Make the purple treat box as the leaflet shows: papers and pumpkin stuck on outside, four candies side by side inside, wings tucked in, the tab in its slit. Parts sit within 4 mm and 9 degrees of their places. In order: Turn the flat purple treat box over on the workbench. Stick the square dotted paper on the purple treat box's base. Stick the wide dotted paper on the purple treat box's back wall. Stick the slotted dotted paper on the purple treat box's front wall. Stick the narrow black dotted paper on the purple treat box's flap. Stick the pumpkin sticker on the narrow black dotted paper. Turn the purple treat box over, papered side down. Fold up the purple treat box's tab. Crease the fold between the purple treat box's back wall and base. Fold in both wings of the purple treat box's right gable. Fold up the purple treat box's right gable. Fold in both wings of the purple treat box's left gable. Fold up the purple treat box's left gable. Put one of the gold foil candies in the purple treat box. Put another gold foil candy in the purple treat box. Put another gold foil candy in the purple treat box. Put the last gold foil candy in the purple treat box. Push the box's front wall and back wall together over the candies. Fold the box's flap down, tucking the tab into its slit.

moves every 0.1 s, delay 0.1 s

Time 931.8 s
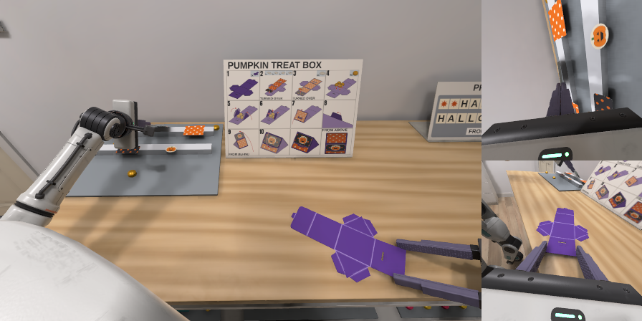C543 R590626303427553543551500586075e606599207 L428612410499556583495582444000e405596286 E531543

L546490467505518499500e489500474
L546491468505518499500e490498477
L546492468505519499500e489497480
L547494468505519499500e489495483
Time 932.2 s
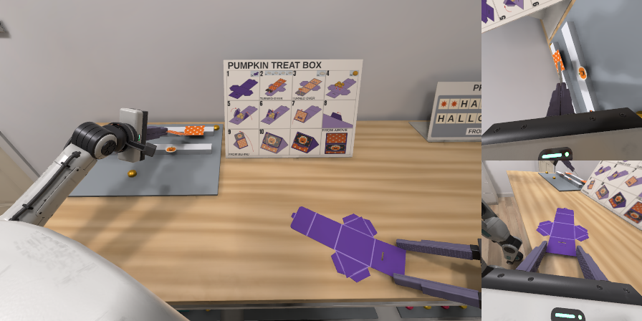C543 R590626303427553543551500586075e606599207 L447608396522550584481587453000e400597275 E531543

L547494468505518499500e490493486
L547495469505518499500e490492490
L547496469505519499500
L547496470504519500500
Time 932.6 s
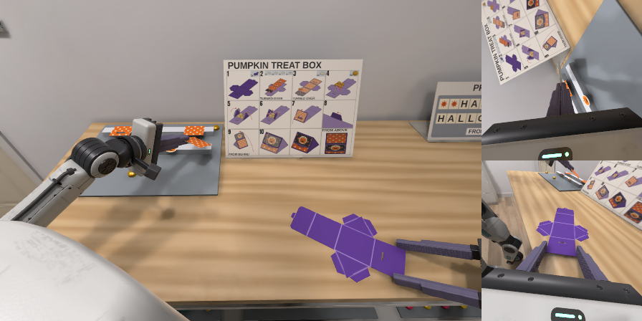C543 R590626303427553543551500586075e606599207 L467605382544543579471590467000e396594269 E531543

L546497471502519501500
L545499472500519502500
L544499472498518504500e491479528
L544500473498518505500
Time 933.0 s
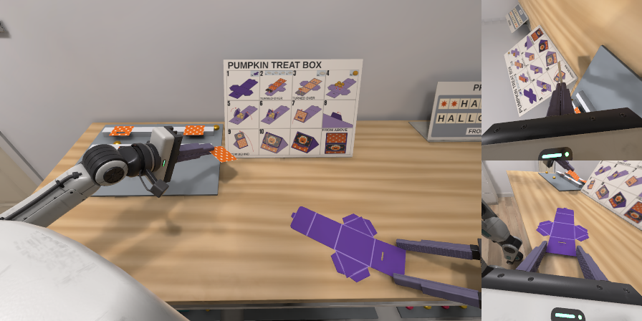C543 R590626303427553543551500586075e606599207 L488604370564541565462590479000e392589273 E531543

L544501474497518505500
L544501474497518505500
L543502474498519505500
L543503475498519505500
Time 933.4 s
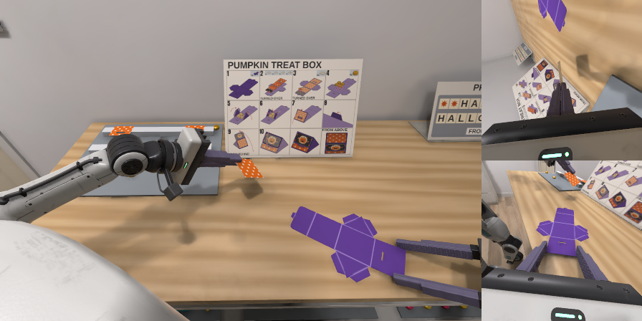C543 R590626303427553543551500586075e606599207 L509604356576550542450586489000e395581292 E531543

L544503476497518506500
L545504475497518505500
L545504474498519505500
L545504475498519505500
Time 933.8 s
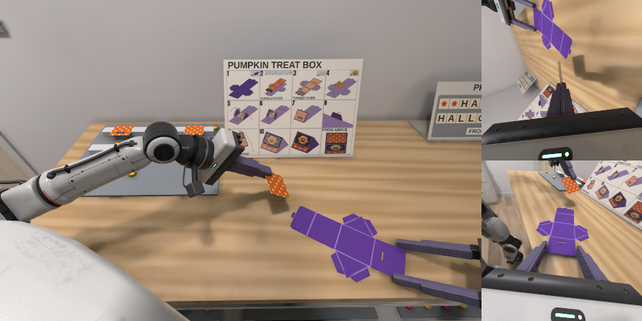C543 R590626303427553543551500586075e606599207 L528606346580557519442581501000e410586305 E531543

L545504475498518505500
L545505475497518505500
L545505475497518505500
L545505475498518505500
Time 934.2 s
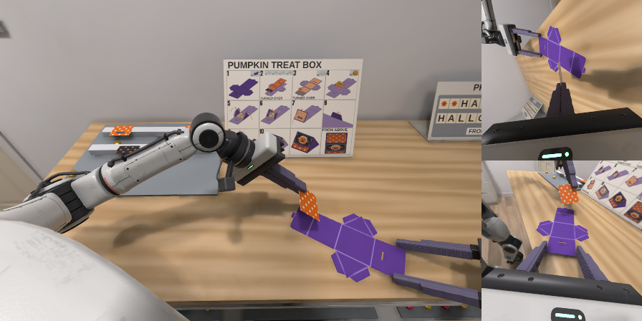C543 R590626303427553543551500586075e606599207 L548608335577564494438577515000e433590315 E531543

L545505475498517505500
L544504476498517505500
L542505477498517505500
L534510481499514504500
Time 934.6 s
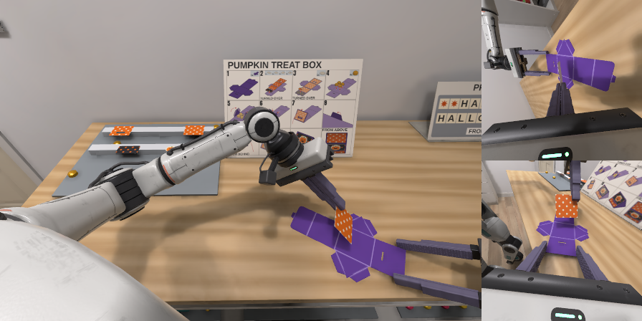C543 R590626303427553543551500586075e606599207 L568610324567569472438573530000e458587320 E531543

L524516486500509504500
L512517494502504505500
L503515500504501507500
L498511502507500511500
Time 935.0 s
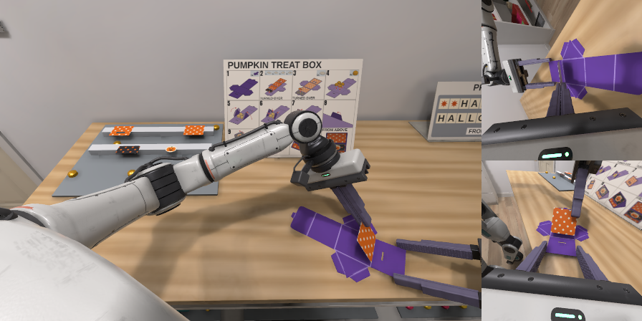C543 R590626303427553543551500586075e606599207 L577617319558574465437567538000e469585320 E531543

L496507502509499515500
L497505502510499516500
L497505502510500516500
L497506502510500516500
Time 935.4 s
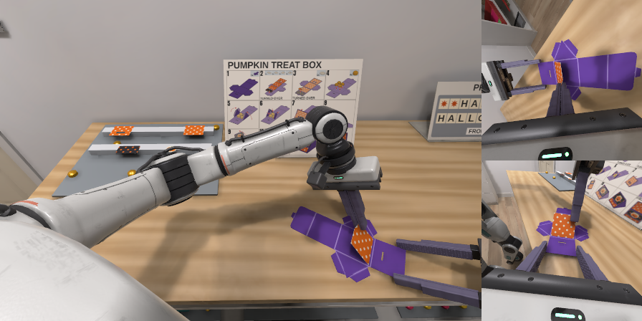C543 R590626303427553543551500586075e606599207 L575620320543587474426550544000e475580321 E531543

L498506502510500516500
L498507501510500516500
L499507501510500516500
L499509500510500516500
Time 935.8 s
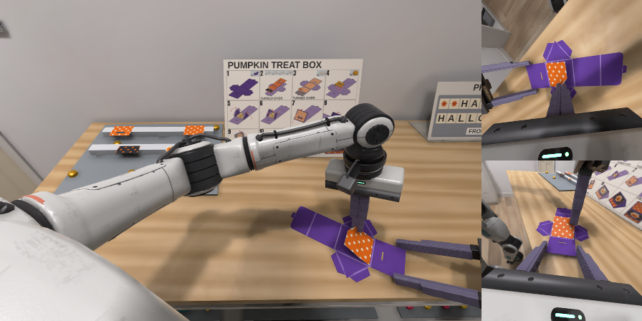C543 R590626303427553543551500586075e606599207 L574623321520597488417524550000e487572320 E531543

L499509500509500515500
L500505500506500509500
L500501500502500503500
hold
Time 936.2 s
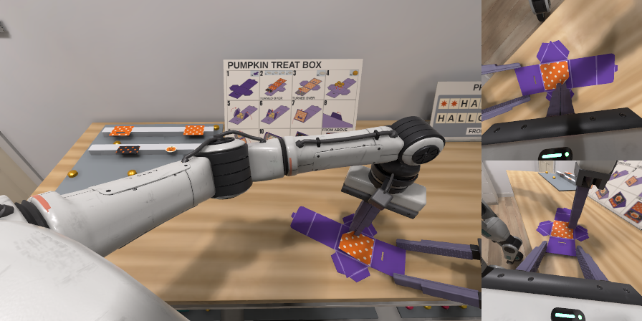C543 R590626303427553543551500586075e606599207 L574626321500600500414500551000e499566314 E531543

hold
hold
L500501501
L499502502
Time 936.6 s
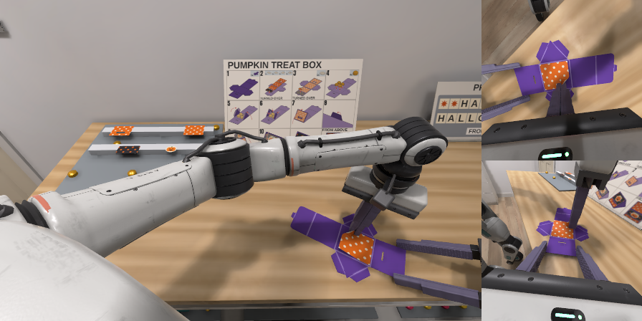C543 R590626303427553543551500586075e606599207 L574626321500600500414500551000e500566314 E531543

L499504502
L500505501
L500504500
hold
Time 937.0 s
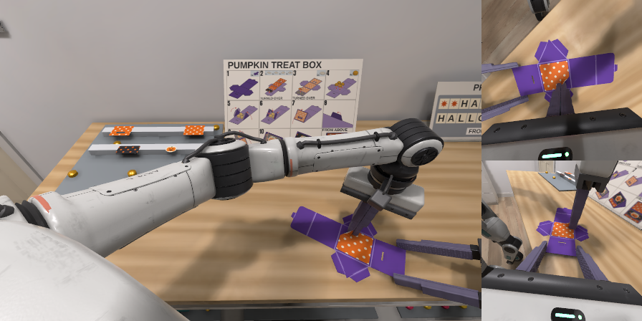C543 R590626303427553543551500586075e606599207 L574627321500600500414500551000e499567314 E531543

hold
hold
hold
L500502500500500500515
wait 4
L500501500
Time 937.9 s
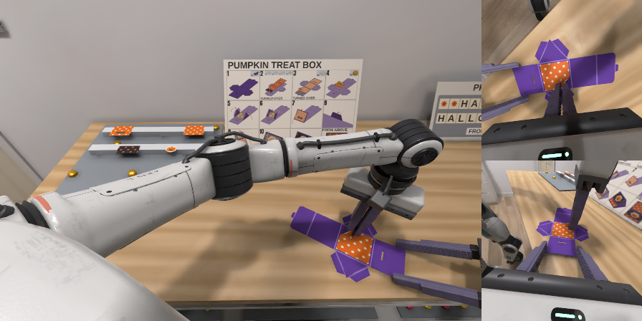C543 R590626303427553543551500586075e606599207 L574627321500600500414500551015e499567314 E531543

L498500501
L495499503
L492498505
L491497505
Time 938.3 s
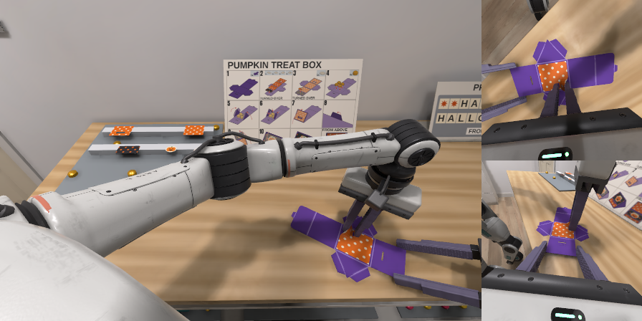C543 R590626303427553543551500586075e606599207 L572627322500600500414500551015e497567315 E531543

L493498504
hold
L503500494
L511500482
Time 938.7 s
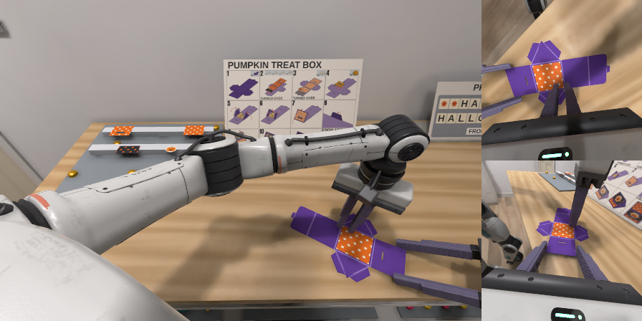C543 R590626303427553543551500586075e606599207 L570627323500600500414500551015e496568316 E531543

L513502479
L509507486
L503509495
hold
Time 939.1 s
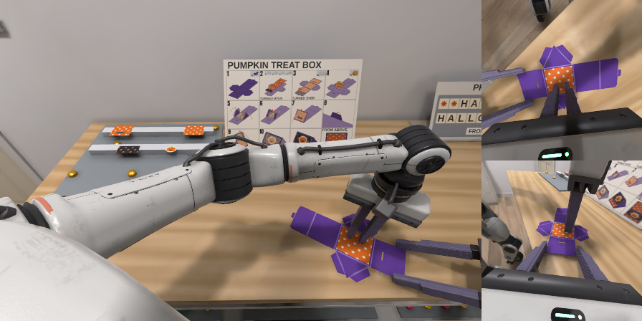C543 R590626303427553543551500586075e606599207 L574628317500600500414500551015e500568313 E531543

L498500496
L494497490e495500505
L492497487
L494502490
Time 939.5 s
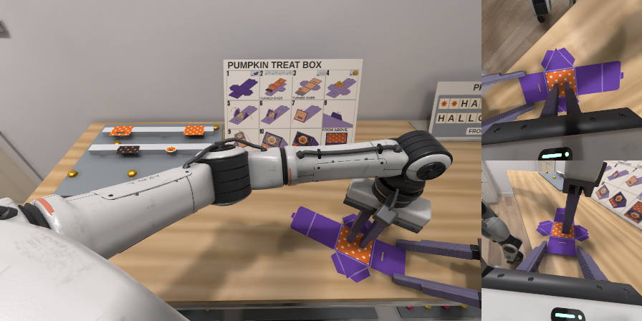C543 R590626303427553543551500586075e606599207 L573628314500600500414500551015e498569313 E531543

L496506494
hold
hold
hold
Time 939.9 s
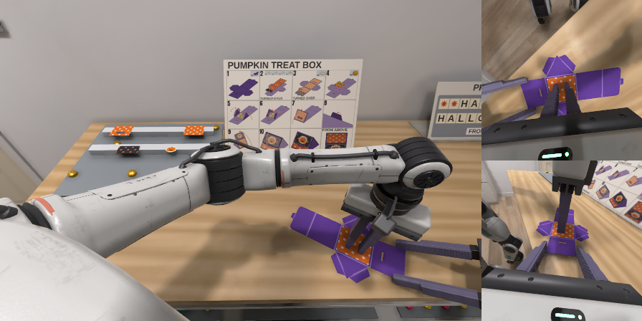C543 R590626303427553543551500586075e606599207 L572628312500600500414500551015e497570314 E531543

L494486503500498500505
L486472510501495498500
L475472521503491495500
L464481530503487494500
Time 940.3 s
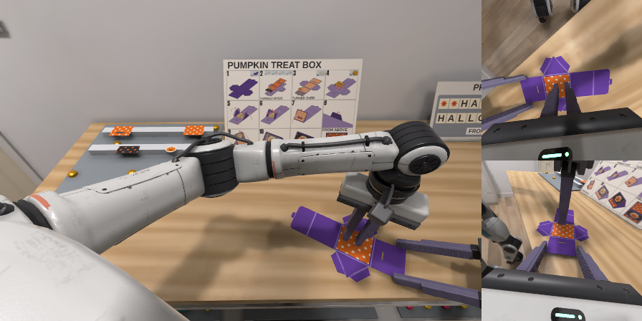C543 R590626303427553544551500586075e606599207 L567621315503600502412502547015e494569317 E531543

L459486534503485494500e450503523
L458487535504484494500e447494523
L458487534504484493500e446492519
L458487534503484493500
